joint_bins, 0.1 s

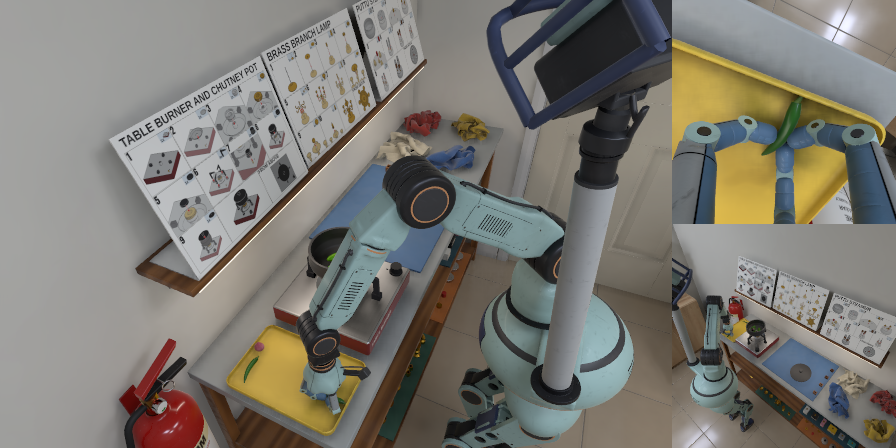R joints -44 45 99 -9 32 -30, 353 364 824, 0 0 -100, 15 99 0, 10, tips 0 -16 132, 9 7 131, -9 6 131. Torso joints 292. Base. Camera 23 810 1791, 40 -67 -62, -88 -47 -7

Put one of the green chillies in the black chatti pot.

128 122 129 129 133 125 0 128 128 128 128 128 128 128 128 128 128 128 128 128
